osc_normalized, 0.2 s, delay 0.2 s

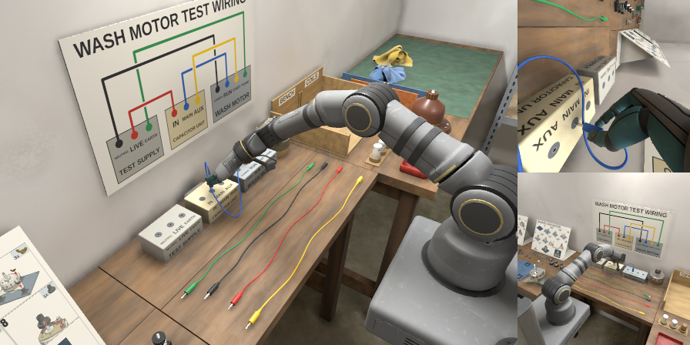R 690 8 95, 71 -1 -70, 0 100 -1, 2, tips 15 27 104, 14 47 106, 6 37 56. Base. Camera 109 621 742, 46 -66 -60, -83 -56 0

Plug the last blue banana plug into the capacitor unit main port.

[0.001, 0.003, -0.004, 0.000, 0.000, 0.000, 1.00, 0.000, 0.000, 0.000, 0.000, 0.000, 0.000, 0.000, 0.000, 0.000, 0.000, 0.000, 0.000]
